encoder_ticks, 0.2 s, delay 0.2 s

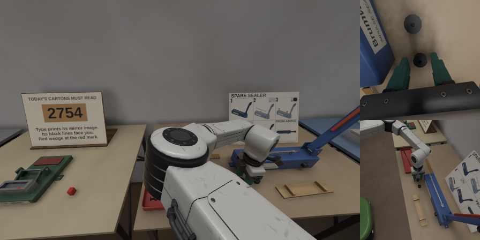R joints -32 88 107 96 -86 -74 -149, 773 -128 23, 0 0 -100, -99 11 0, 42. Torso joints 348. Base. Camera 530 180 509, 83 -14 -54, -17 -99 0
1682,3047,3264,3139,1071,1209,358,42,348,0,0,2048

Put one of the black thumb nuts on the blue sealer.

1682,3047,3264,3138,1071,1209,359,2,348,0,0,2048
